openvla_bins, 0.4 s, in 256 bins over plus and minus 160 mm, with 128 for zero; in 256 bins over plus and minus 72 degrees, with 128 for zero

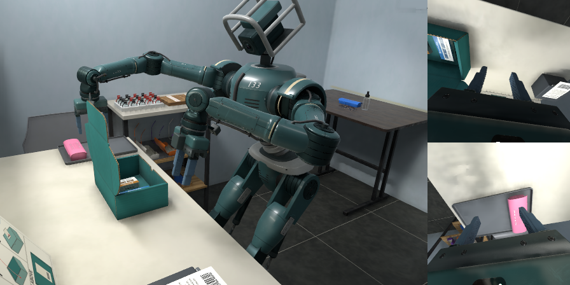R -466 -55 1295, -10 87 48, -84 18 -50, 85. L -86 88 890, -25 94 23, 52 33 -79, 51. Base. Camera 1374, 3 -93 -37

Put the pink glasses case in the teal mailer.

67 125 158 127 126 131 197 128 128 128 128 128 128 117 128 128 128
